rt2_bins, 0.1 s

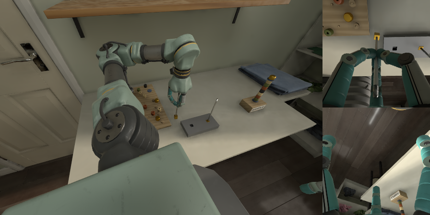R 451 -34 227, 0 0 -100, 0 100 0, 142, tips 0 -82 147, 71 41 147, -71 41 147. L 281 427 155, 0 1 -100, 91 41 0, 0, tips 0 8 146, 6 -4 146, -8 -4 146. Base. Head 67 46. Camera 55 77 550, 27 64 -72, 92 -38 0

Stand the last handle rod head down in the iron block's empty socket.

0 128 128 128 128 128 128 0 128 128 128 128 128 128 128 128 128 140 117 127 128 128 132 247 128 128 128 128 128 128 128 128 128 128 128 128 128 128
